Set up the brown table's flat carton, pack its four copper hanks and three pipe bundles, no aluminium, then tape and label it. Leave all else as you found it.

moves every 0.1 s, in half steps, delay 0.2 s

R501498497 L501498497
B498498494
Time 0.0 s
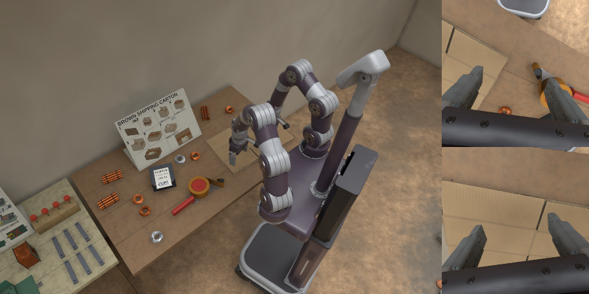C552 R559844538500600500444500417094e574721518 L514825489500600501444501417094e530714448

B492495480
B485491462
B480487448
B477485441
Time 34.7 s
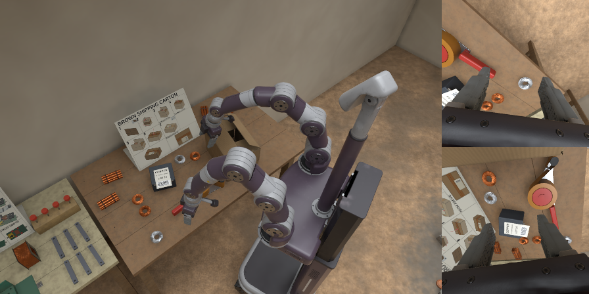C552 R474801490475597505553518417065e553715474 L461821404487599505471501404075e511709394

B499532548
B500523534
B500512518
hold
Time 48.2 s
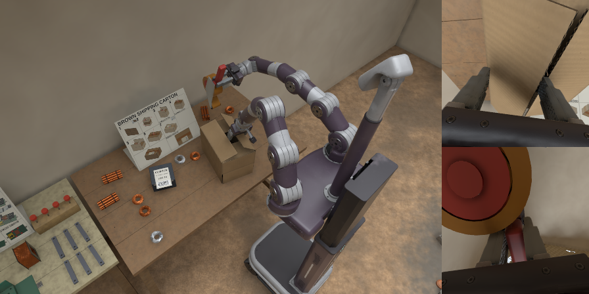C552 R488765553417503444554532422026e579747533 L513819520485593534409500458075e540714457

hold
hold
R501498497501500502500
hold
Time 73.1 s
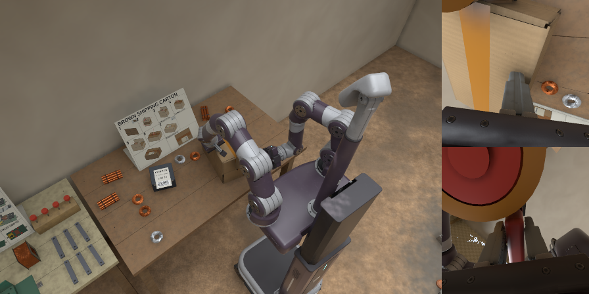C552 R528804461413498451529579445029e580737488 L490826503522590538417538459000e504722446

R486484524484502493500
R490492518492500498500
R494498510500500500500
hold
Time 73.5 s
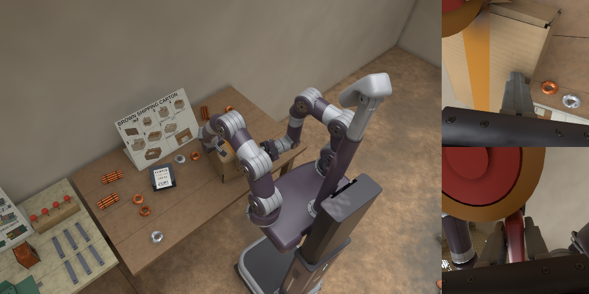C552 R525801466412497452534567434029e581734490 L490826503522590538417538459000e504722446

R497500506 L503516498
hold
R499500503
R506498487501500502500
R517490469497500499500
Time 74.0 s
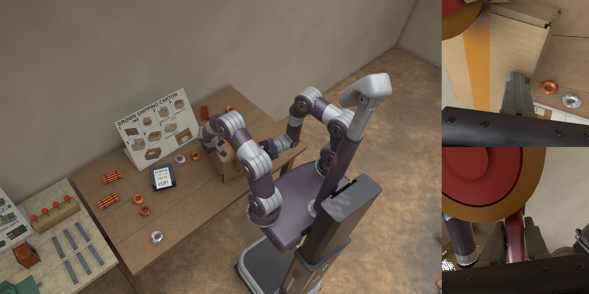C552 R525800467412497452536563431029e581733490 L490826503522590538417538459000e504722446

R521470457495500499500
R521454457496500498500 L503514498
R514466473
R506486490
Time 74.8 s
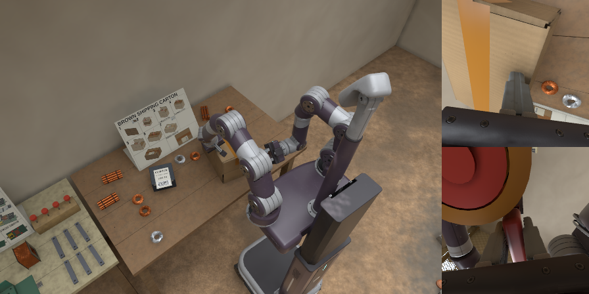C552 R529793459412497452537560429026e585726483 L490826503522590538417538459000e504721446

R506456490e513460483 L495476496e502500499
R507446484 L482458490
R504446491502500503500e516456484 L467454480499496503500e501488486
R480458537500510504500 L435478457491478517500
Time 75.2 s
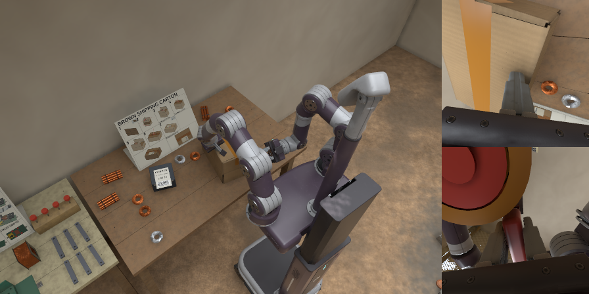C552 R529789458412498453537560429026e587722480 L490824503523590537417538459000e504720445

R452474588500520504500 L403504438482458532500
R439482613500524504500 L391508446488446535500
R444480619498530501500 L390496463500442532500
R480476616488540495500 L395484476513440530500
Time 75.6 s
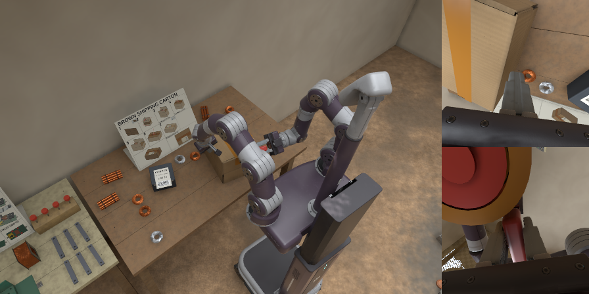C552 R525780466409496459531560426026e589715480 L476819494507594533421525444000e504716439

R520474613475550489500 L401474486523440528500
R547476612468556489500 L403470490530440527500
R559480612465558493500 L402472488533442525500
R564486609466556497500e522488490 L398476488536444525500e499540482
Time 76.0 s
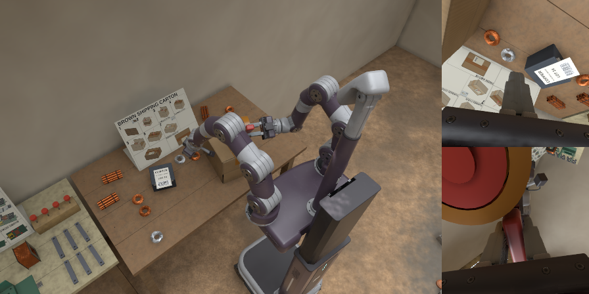C552 R520776491401499485512551415026e593712481 L453817488473590536447517417000e503714435

R567494607465558500500e533482478 L397478491539446523500e499528491
R573502601463558501500 L410476504545456518500
R578510589463556503500 L426474525550470514500
R575522572466552506500 L455474542551488507500
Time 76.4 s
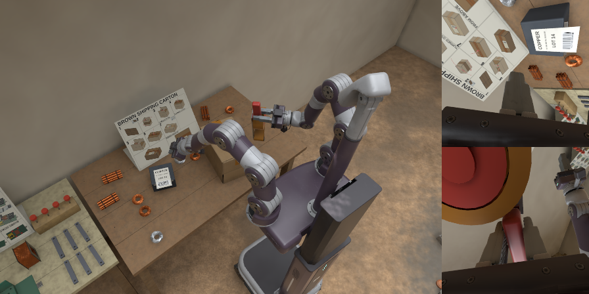C552 R533774514404505526476527407026e602707477 L432812486444573539480534408000e501720433

R567532558467548508500 L485480557548504499500
R561550548463546508500 L507486575548518490500
R557572541458546508500 L526494587550532482500
R545592534453546507500 L549504587545544474500
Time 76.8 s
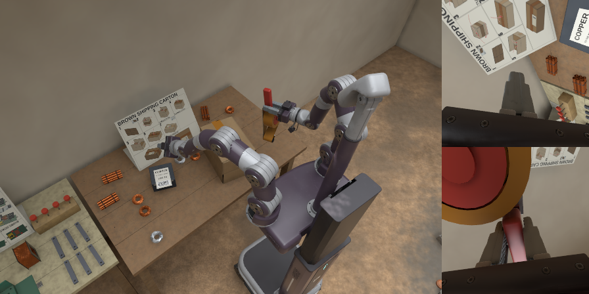C552 R548778530419513557443502418026e605706476 L421807494435553554488563424000e498729433

R532608527449546504500 L572518576535552468500
R529612522446546499500 L586530556524558465500
R534608522447546496500 L596540536513562467500
R544596523449546495500 L599550511501566469500
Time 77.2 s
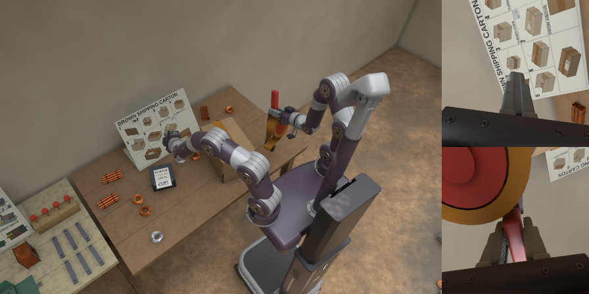C552 R557797538440532573420475445026e598711484 L429808512463541583483585450000e489734436

R556584520449546493500 L597560487492568475500
R564572514449548493500 L591568465485568483500
R569564506449548495500 L582572447482568490500
R566558498450548502500 L570576429478570494500
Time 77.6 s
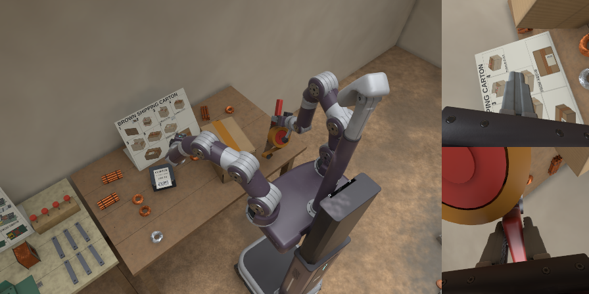C552 R564817543463558573408465481026e592715491 L446817517506542591483590460000e480743439

R558552492450546506500 L553578413476570503500
R547548493452546510500 L535560426481554504500
R538546505455550515500 L518530459489528502500
R529546518459552517500
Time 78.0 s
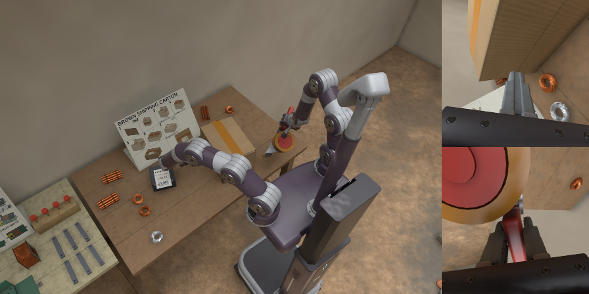C552 R579832545487584552411468531026e594716497 L462835503553554566464584459000e473755440

R523548524461552516500
R521548520462552515500 Le505510497
R521546516465554511500
R529542513467554503500
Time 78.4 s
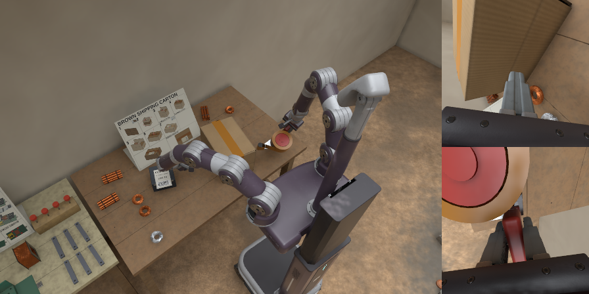C552 R585843548493596528434475571026e597722507 L464839498559558556459582460000e472758441

R546540515470556492500
R545548513477544488500
R524562505491520493500
R506568499499504498500
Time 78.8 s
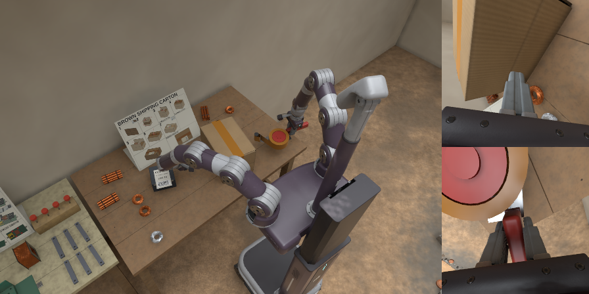C552 R591852551496600508465491593026e599732519 L464839498559558556459582459000e473758440

R498562497
R498550497501500502500
R501544497
R501532497
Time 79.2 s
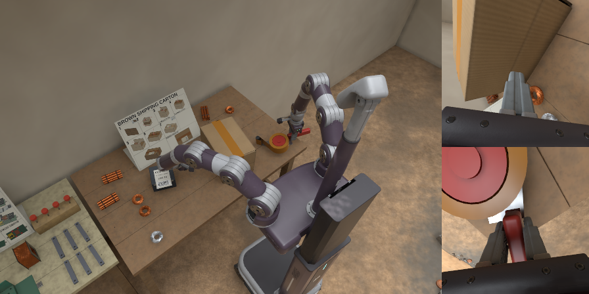C552 R595866553502600501479500598026e599745526 L465839498559558556459582460000e473758440

R501514497
hold
hold
R501500497499500498529
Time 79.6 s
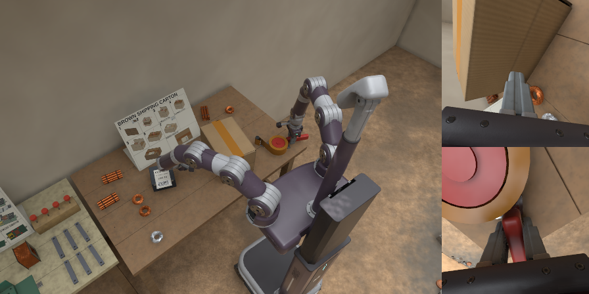C552 R595875552501600501479500598026e598751528 L465839498560558556459582460000e473758440

hold
hold
hold
hold
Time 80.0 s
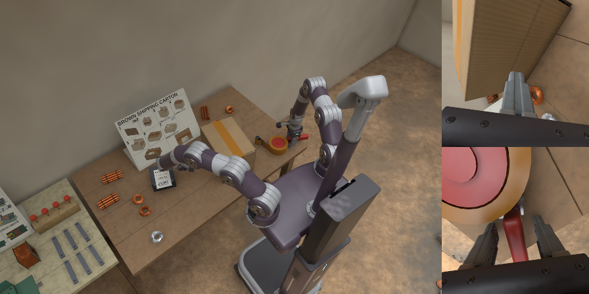C552 R595875552502600500479500598055e598751528 L465839498560558556459582460000e473759440

hold
R502480499
R502448499
R501424497
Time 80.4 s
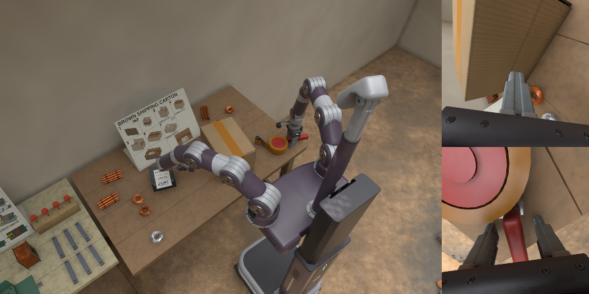C552 R595875552502600500479500598055e598751528 L465839498560558556459582460000e473759440

R501416497
R491430528514500504494
R474454585536498509500
R464472612546498510493 L502500499
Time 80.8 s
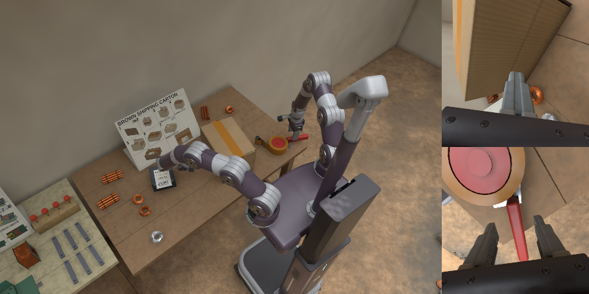C552 R595861552502600501479500598055e599739523 L465839498560558556459582460000e473759440

R469474604543500510500
R474470590540500509500
R474462585541498511494
R472452586543498510500
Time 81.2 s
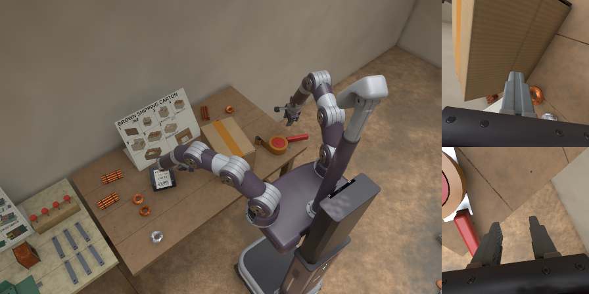C552 R588853575495595531480468593042e598737522 L465839498560558556459582460000e473759440

R470446587545500509494
R463436591550500510500
R456422595553498515495
R435416575549486524500
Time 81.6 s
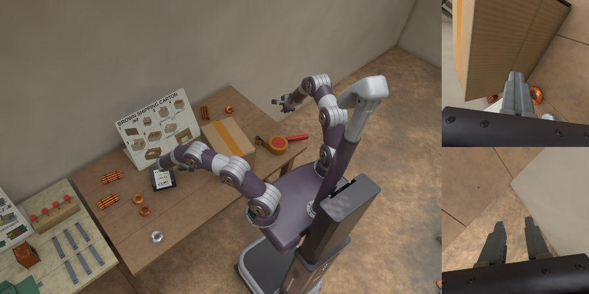C552 R582843593488580558482440578030e598740519 L465839498560558556459582460000e473759440

R405416547543470533495
R381424514530456536500
R370436484519444533496
R374450456513436527500
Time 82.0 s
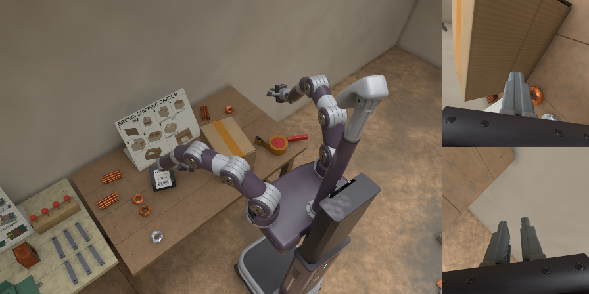C552 R565827607465554577487416553020e596741519 L465839498560558556459582460000e473759440

R385462431507430519496
R402478412503428510500
R420490399504428502497
R442502393503428498500
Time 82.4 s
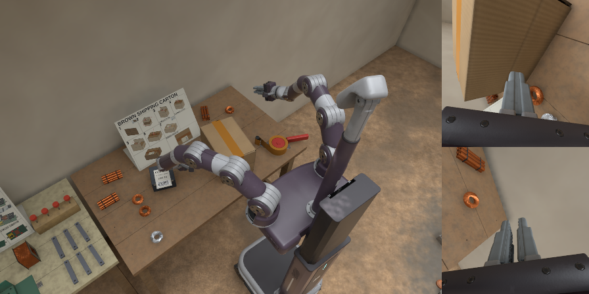C552 R542818600430540559483410540012e595742521 L465839498560558556459582460000e473759440

R461508391505426492500
R480514391507428489500
R497520393511428487500
R513524395512428486500
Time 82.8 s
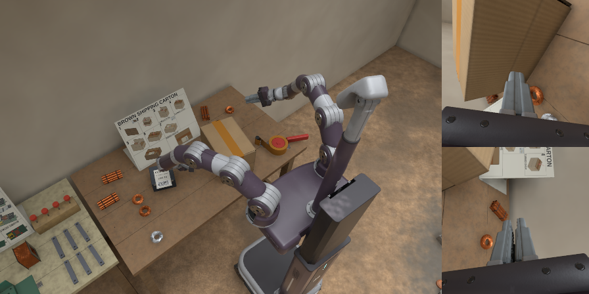C552 R528818575410541513462410520008e593742522 L465839498560558556459582460000e473759440

R527526400514430485492
R540526409515430486500
R549526418516430488500
R542520441513446490500
